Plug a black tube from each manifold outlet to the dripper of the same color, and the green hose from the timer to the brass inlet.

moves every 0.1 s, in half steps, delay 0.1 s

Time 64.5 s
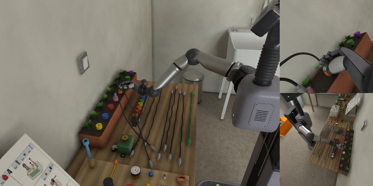C534 R467666520403502478478497597006t515530604i523547606m508550606r491536547e569621513

R497520495
R498512497
R497506499
R498500501
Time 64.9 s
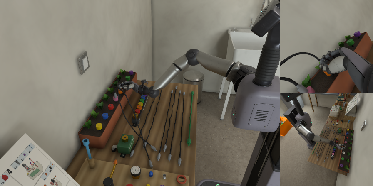C534 R467666520403503478477497597006t515530604i523548606m508550606r491536547e570620513

R498498501
R500498500
hold
hold
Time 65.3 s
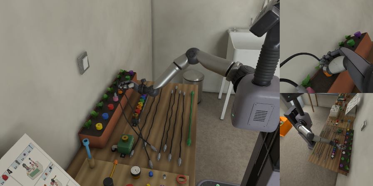C534 R467666520403504477477498597006t514530604i522547606m507549606r491536547e570619514

R501496497
R501492497501500495500t500514495i497493497m498491496r500500502
R500484496504506467500t499502499i498501499m499500498r500498505
R497474495509512438500t499494500i500508499m499506499r500498506
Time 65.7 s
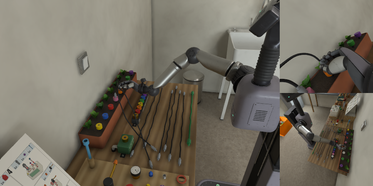C534 R467666520403510478478499597007t513529604i521547606m506549606r492535549e571617514

R499470494510514424500t499493500i499510499m500507499r500499505
R498470492510514424500t500494500m499507500r500500504
R497474495509514429500i499504500m499503500e480422414
R493472497509514434500t500500501e481454430
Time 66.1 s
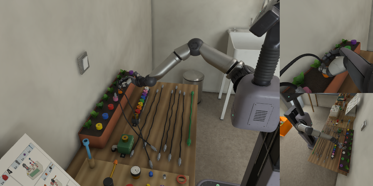C534 R467663520414550487486501599022t512522604i520557605m505557605r492534555e569601503

R492474495509514434500i500499501e480484451
R495480491507512435500t500501500
R498488489503508451500
hold
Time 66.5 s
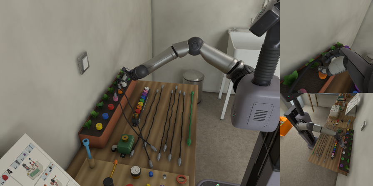C534 R466660520436577496494500600021t512523605i520556606m505557605r492534555e566600496

hold
hold
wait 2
R502502499t500504500i500494499m500496500
R502504499
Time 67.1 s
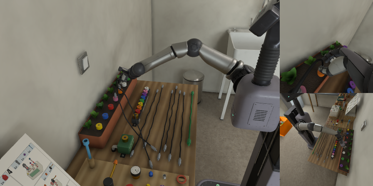C534 R466660520440580496494500600021t512523604i520555606m505557605r492534555e565600496

R503502498502500499500t500504500i500495500m500496500
Rt500504500i500496500m500496500
R502498496t500504500i500496500m500496500
Rt500504500i500495500m500496500
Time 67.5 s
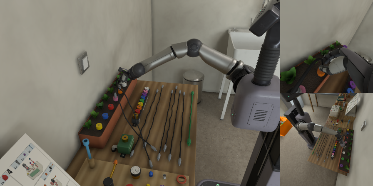C534 R466661520440580497494500600009t513528604i520549605m505551605r492534555e565600496

Rt500504500i500496500m500496500
Rt500505500i500495500m500496500
Rt500505500i500495499m500496500
Rt500506500i500494499m500495500
